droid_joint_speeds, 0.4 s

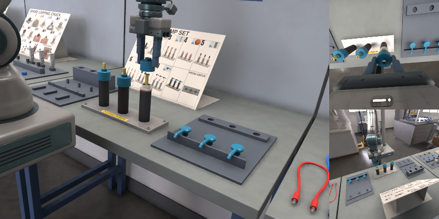R joints 24 9 2 124 0 47 -21, 411 -143 190, 0 0 -100, -2 -100 0, 42. Torso joints 562. Base. Camera -199 -610 339, 78 51 -36, 57 -82 8

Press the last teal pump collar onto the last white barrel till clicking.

[0.01, 0.19, 0.00, 0.12, 0.02, -0.33, -0.05, 0.73, 0.000, 0.000, 0.000, 0.000]
